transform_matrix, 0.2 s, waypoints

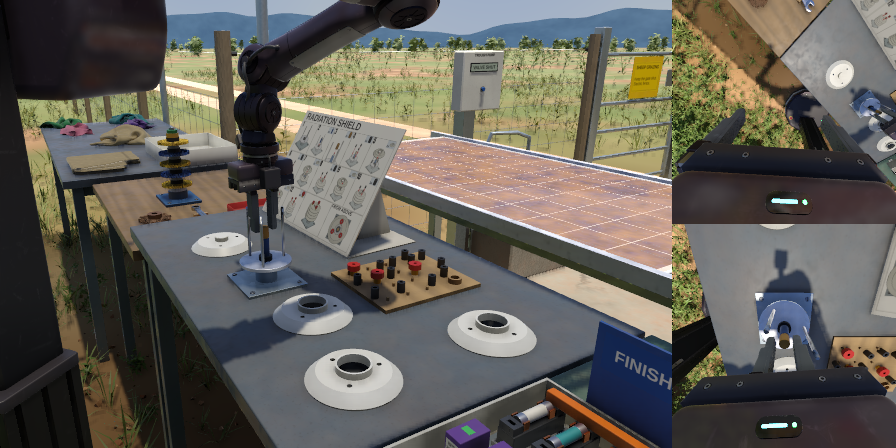R 353 -136 118, 0 0 -100, 82 -58 0, 25. L 461 317 444, 0 0 -100, 0 -100 0, 110. Base. Camera -511 -593 440, 89 32 -32, 34 -94 0
right matrix: 0.575 0.818 0.002 0.353 0.818 -0.575 -0.002 -0.136 -0.001 0.003 -1.000 0.118; gripper: 0.025
left matrix: 1.000 0.000 -0.002 0.461 0.000 -1.000 -0.001 0.317 -0.002 0.001 -1.000 0.444; gripper: 0.110
base: 0.000 0.000 0.000

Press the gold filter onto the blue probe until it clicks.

right matrix: 0.576 0.818 -0.004 0.353 0.818 -0.576 0.002 -0.138 -0.001 -0.005 -1.000 0.127; gripper: 0.000
left matrix: 1.000 0.000 -0.001 0.461 0.000 -1.000 -0.001 0.318 -0.001 0.001 -1.000 0.444
